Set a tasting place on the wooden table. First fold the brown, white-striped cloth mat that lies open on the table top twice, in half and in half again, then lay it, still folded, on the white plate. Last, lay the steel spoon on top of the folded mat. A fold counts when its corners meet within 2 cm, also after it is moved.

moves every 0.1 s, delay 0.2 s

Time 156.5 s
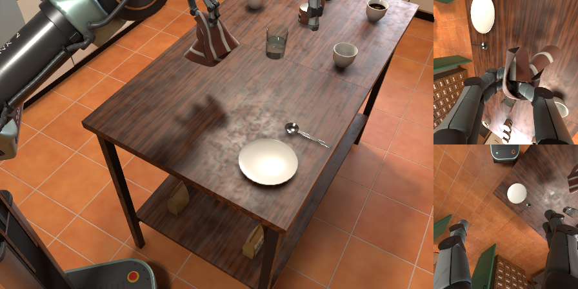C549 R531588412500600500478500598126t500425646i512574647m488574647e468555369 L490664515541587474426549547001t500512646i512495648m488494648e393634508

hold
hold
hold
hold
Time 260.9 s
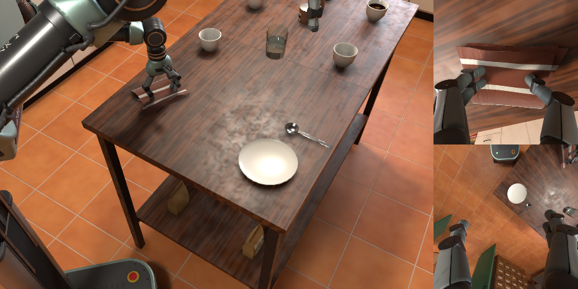C549 R531588411500600500478500598126t500425646i512574647m488574647e468555369 L448730513500600500417500444068t500543646i512458647m488458646e374654488

L492502504500509501500
L492502504500509501500
L492502505500509501500
L492502505500509501500
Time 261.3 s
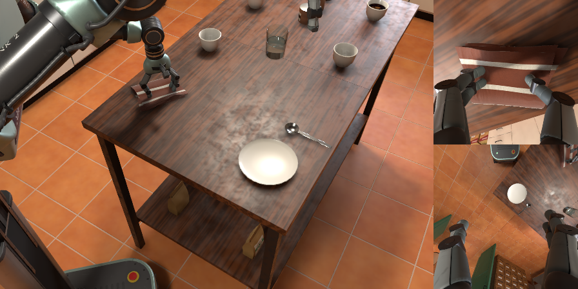C549 R531588411500600500478500598126t500425646i512574647m488574647e468554369 L446730515501600500411500455068t500543646i512457647m488458646e373653490

L492502505500509501500
L492502504500509501500t500501499i500502500
L492502504501509501500
L492502504501509501500
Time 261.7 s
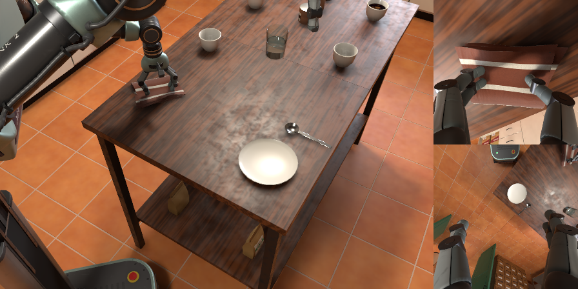C549 R531588411500600500478500598126t500425646i512574647m488574647e468554369 L444731517501600499405500469068t500542645i512457647m488458646e371651492

L492501505500509501500t500502500i500503501
L492501505500509501500
L492501504500509501500i500504501
L492501504500509501500t500501501
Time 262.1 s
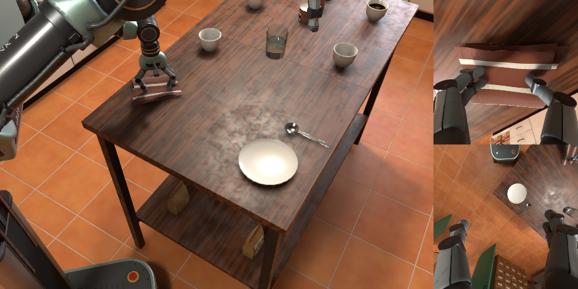C549 R531588411500600500478500598126t500425646i512574647m488574647e468554369 L442731519501600500402501481069t500543645i512456647m488458646e370649493

L492502504500509501500
L493502504500509501500i500505500
L493502504500509501500
L492502505501509501500i500505500
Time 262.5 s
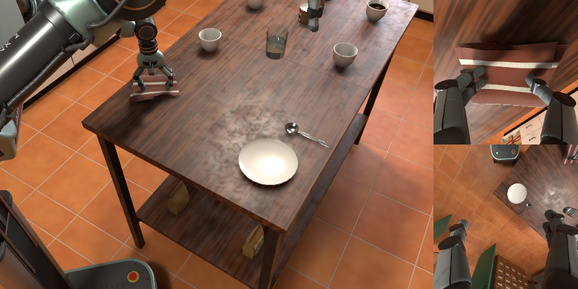C549 R531588411500600500478500598126t500425646i512574647m488574647e468554369 L441731521501600500400501492069t500543645i512456647m488458646e369648495

L492502505501509501500i500505500
L492502505500509501500
L492502504500509501500
L492502504500509501500
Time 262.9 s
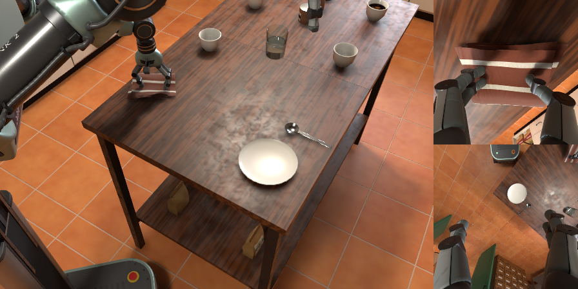C549 R531588411500600500478500598126t500425646i512574647m488574647e468554369 L439731522501600500400501505068t500543646i512458647m488458646e368647496

L492501504500509501500
L492501505501509501500
L493502505501509501500
L493502504500509501500
